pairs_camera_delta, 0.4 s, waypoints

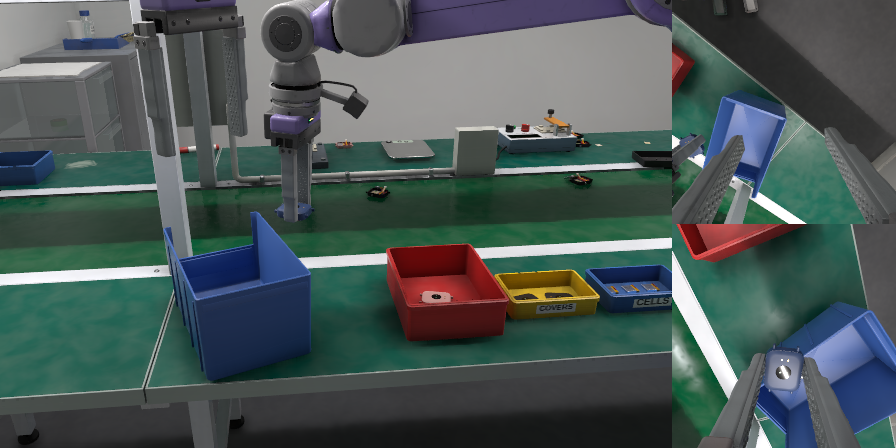R -54 -25 828, -2 90 43, -34 40 -85, 36. L -132 -91 587, 1 92 40, -64 32 -70, 80. Camera 1236, -2 -92 -40

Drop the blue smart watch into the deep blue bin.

R: position x=-76 y=+26 z=-15 rotation rx=+1.5 ry=-3.7 rz=+0.5 grip=-10 | L: position x=+0 y=+0 z=+0
